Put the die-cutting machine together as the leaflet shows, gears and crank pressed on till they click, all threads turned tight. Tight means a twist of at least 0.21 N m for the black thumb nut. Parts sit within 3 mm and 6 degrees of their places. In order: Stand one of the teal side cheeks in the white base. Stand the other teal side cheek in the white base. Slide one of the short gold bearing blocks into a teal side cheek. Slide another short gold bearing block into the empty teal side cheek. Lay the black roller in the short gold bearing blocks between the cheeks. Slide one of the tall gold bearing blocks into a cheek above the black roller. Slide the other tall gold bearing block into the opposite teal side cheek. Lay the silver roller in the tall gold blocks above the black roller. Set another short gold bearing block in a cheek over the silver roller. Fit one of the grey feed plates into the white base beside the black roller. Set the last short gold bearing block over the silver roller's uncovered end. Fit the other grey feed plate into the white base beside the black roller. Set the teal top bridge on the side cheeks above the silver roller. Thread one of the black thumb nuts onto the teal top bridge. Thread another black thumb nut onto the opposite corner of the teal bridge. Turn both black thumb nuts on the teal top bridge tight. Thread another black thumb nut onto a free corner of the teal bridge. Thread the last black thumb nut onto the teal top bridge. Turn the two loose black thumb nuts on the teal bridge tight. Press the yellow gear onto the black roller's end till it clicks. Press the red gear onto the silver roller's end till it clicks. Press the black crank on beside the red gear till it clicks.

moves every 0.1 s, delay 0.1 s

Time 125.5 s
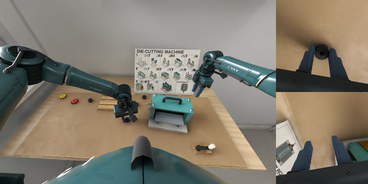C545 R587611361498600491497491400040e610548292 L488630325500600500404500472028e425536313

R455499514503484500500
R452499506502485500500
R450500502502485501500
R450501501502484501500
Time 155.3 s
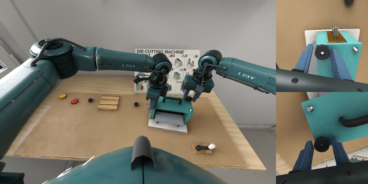C545 R569600339500600501401500513036e620545283 L522599328501600499533501594036e449532316

R501499500501445500500 L500500500501445500500
R500500500501445500500 L501500499501445500500
R500500500500446500500 L500500500501446500500
R500500501500445500500 L500500500500445500500
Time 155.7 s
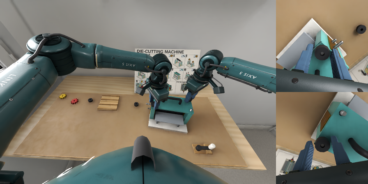C545 R569600339500600501423500436036e620544282 L522599328500600500453500588036e450529315

R500500501500445501500e500497500 L500500500500445499500
R500500501500445501500 L500500500501445500500
R500500501501445500500 L500500500501445500500
R500501500501445500500 L501500500501445500500
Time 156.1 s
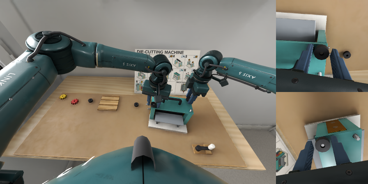C545 R569601339499600500496500400036e620544283 L522600328500600501403500524036e450528315

R500500500500444500500 L501499500500445500500
R500500501500445500500 L500500500500445500500
R499500501500446501500 L500500500501446500500
R499500500500445500500e500496501 L500500500501445500500e504492498
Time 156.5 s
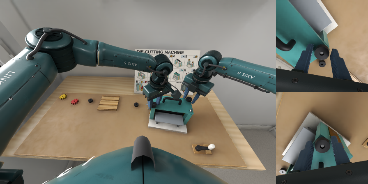C545 R569601339499600499572500430036e620544283 L522600328499600500417499444036e452526315

R500500500501446500500 L500500500500446500500
R500499500501449501500 L500500500500449499500
R500499500500468500500 L500499500501468500500
L500500500500489500500
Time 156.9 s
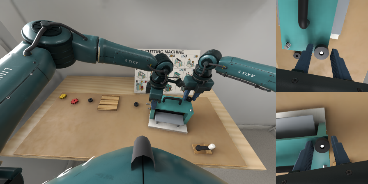C545 R569600339499600499600501504036e620543283 L523599328499600499484499401036e453522314

hold
hold
R500500500500523500464 L500500500500523500464
R500500500500546500500 L500500500500546500500
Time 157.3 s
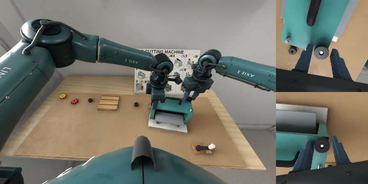C545 R569600339500600499599500514036e619543284 L523599328499600499493499400036e453522314

R501501500500554500500 L500500500500555500500
R501501500500555500500e501499499 L500500499499555501500
R500501500499556500500 L500500499499555501500
R500501500499554500500 L500500499499554500500
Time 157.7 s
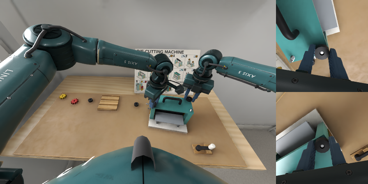C545 R569600339500600500581500442028e620543283 L523599329499600500426500432028e452525315

R500501500499554500500 L500500499499555500500
R500501500499554500500 L500500499499554501500
R499501500499555500500 L500500499499554501500
R499501500499555500500 L499500499499555501500
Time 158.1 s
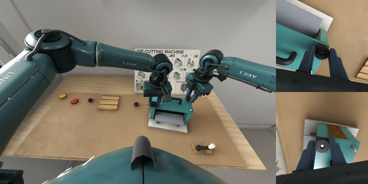C545 R569600339499600500512500401028e620544283 L522599329500600501400500508028e450527315

R499501500499555500500e499499501 L499500499499555501500
R499501501499555500500 L499500499499555502500
R499501501499554500500 L499500499499555502500
R499501501499555500500 L499500499499555501500
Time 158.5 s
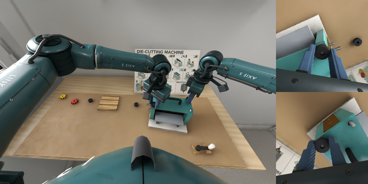C545 R569601338500600501435500424028e620544282 L522600329501600501439500579028e449530316

R499501501500555500500 L499500499499555501500
R499501502500554500500 L499500499499554501500
R499501502500555500500e499498502 L499500499499555501500
R500501502500555500500 L499500499499555501500
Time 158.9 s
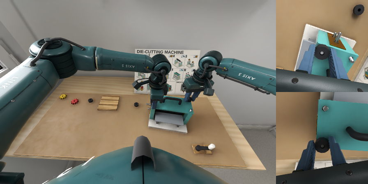C545 R569601338500600500400500497028e620545283 L522600329502600500518500598028e449532316

R500501502500556500500 L499500499499555501500
R500500502500555500500 L499500499499555501500e501499500
R500500502499555500500 L499500499499555501500
R500500502499555500500 L499500499499554502500
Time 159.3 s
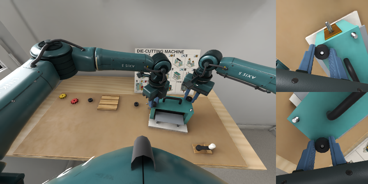C545 R568600338500600501431500572028e620544283 L523599329502600499585499553028e449533316

R501500502499555499500 L499500499499554502500
R501500502499551499500 L499500499499551502500
R501500502499532499500 L499500499499532502500
hold
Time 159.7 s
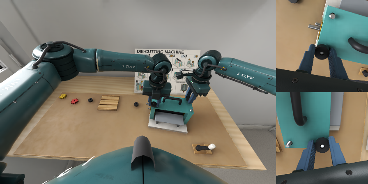C545 R568600339500600500503500600028e619546283 L523599329501600499597499476028e449534316

R501500501500504500500 L499500499500502501500
hold
hold
L499500499500522501500
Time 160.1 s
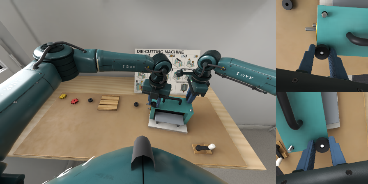C545 R568600339500600499513501599028e619546283 L523599329501600499594499465028e449535316

L499500499500541501500
L499500499500531501500
hold
hold
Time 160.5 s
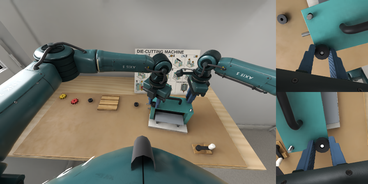C545 R568600339500600499513501599028e619546283 L523599329501600499574499433028e449535316

hold
L499500499500515501500
L499500499500526501500
L499500499500519501500
